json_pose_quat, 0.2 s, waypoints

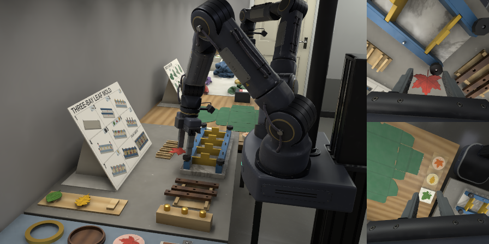R 203 -642 313, 0 0 -100, -42 91 0, 36. L 382 -9 89, 8 6 -99, -57 82 0, 60. Base. Camera 187 1147 570, 16 -94 -31, -98 -18 3
{"right": {"position": [0.203, -0.642, 0.313], "rotation": [0.001, 0.215, -0.977, 0.000], "gripper": 0.036}, "left": {"position": [0.382, -0.009, 0.089], "rotation": [0.048, -0.300, 0.953, 0.015], "gripper": 0.060}, "base": [0.000, 0.000, 0.000]}

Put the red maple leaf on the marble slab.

{"left": {"position": [0.350, -0.065, 0.089], "rotation": [0.049, -0.202, 0.978, 0.011], "gripper": 0.059}}
